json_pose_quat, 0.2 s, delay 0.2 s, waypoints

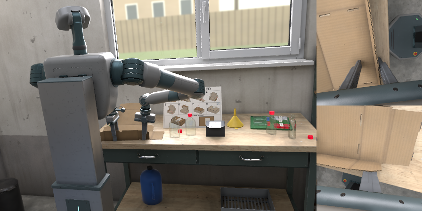R 456 -148 22, -1 14 -99, 5 -99 -14, 0. L 475 51 15, 1 -4 -100, -100 -6 -1, 49. Base. Camera -1142 -631 690, 94 22 -26, 20 -98 -8
{"right": {"position": [0.456, -0.148, 0.022], "rotation": [0.070, -0.997, -0.028, 0.003], "gripper": 0.000}, "left": {"position": [0.475, 0.051, 0.015], "rotation": [0.014, 0.727, -0.686, 0.018], "gripper": 0.049}, "base": [0.000, 0.000, 0.000]}

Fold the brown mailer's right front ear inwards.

{"right": {"position": [0.496, -0.099, 0.022], "rotation": [0.072, -0.997, -0.029, -0.020]}, "left": {"position": [0.471, 0.051, 0.005], "rotation": [0.033, 0.726, -0.687, 0.014]}, "base": [0.000, 0.000, -0.001]}
